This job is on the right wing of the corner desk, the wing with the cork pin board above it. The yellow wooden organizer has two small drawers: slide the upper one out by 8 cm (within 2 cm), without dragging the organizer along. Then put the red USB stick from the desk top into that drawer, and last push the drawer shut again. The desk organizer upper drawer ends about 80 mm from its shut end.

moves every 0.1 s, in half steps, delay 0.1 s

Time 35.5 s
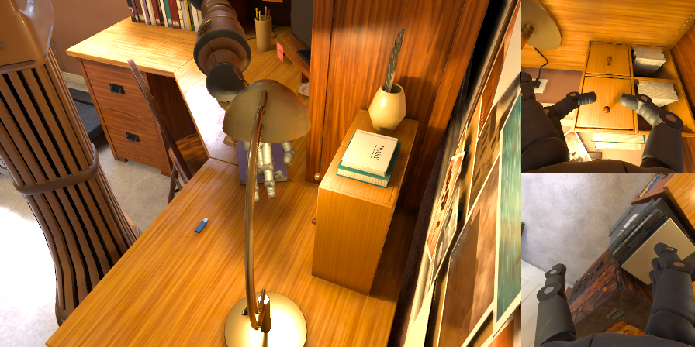C542 R324616288500600500594500533126t500425645i523574647m500574647r477574647e297585365 L505643409552582475544500590031t500525629i523398629m500477631r477397629e460575506

hold
hold
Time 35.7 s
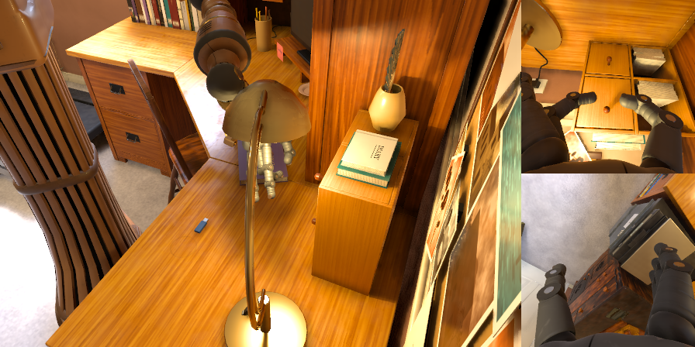C542 R324616288500600500594500533126t500425645i523574647m500574647r477574647e297585365 L505643409552582475544500590031t500525629i523398629m500477631r477397629e460575506

hold
hold
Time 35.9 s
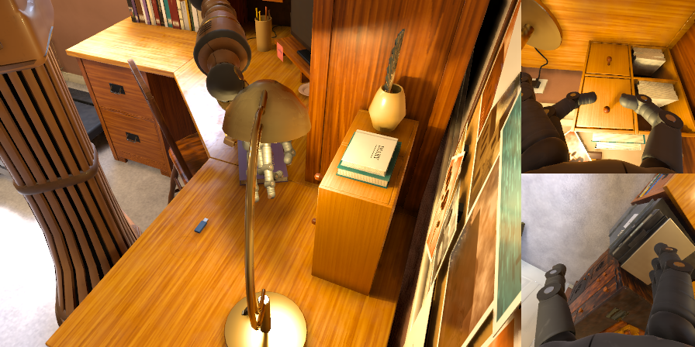C542 R324616288500600500594500533126t500425645i523574647m500574647r477574647e297585365 L505643409552582475544500590031t500525629i523398629m500477631r477397629e460575506

hold
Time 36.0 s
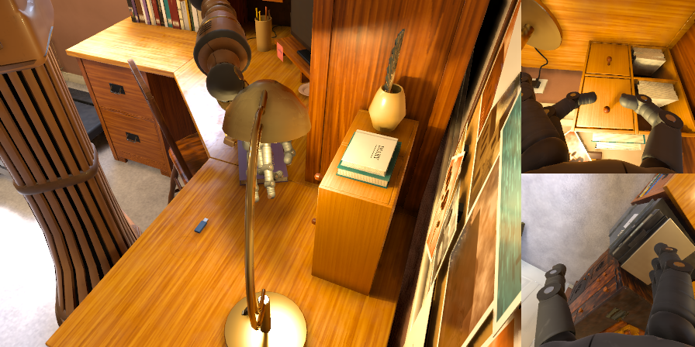C542 R324616288500600500594500533126t500425645i523574647m500574647r477574647e297585365 L505643409552582475544500590031t500525629i523398629m500477631r477397629e460575506

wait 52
R498498501 L500500500
R503500501 L501500502
hold
hold
hold
R498498501
R496498500
hold
hold
hold
hold
hold
hold
R500500500
hold
hold
hold
hold
hold
hold
hold
hold
hold
hold
hold
hold
hold
hold
hold
hold
hold
hold
hold
hold
hold
hold
hold
hold
L499498503
hold
R501498502 L500498500
R499500498 L500500496
hold
L499500498
R498498501
R499498503
L500498504
hold
hold
hold
hold
hold
hold
L500500500
hold
hold
hold
hold
hold
hold
hold
hold
hold
hold
hold
hold
hold
hold
hold
hold
hold
hold
hold
L499498503
hold
R498498501
hold
hold
R500500500
done
